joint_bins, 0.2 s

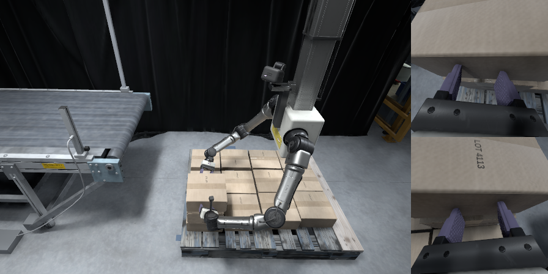R joints 30 18 -52 76 84 -43 95, 522 18 432, 17 84 -51, 94 2 34, 60. L joints 23 42 -35 70 112 -62 65, 517 295 433, 20 -84 -51, -94 -2 -33, 60. Torso joints 25. Base. Camera 532 1148 1621, 0 -80 -60, -100 -1 2

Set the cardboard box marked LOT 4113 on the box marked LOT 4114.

127 127 128 125 129 128 124 163 128 126 128 125 128 128 125 163 128 128 128 128
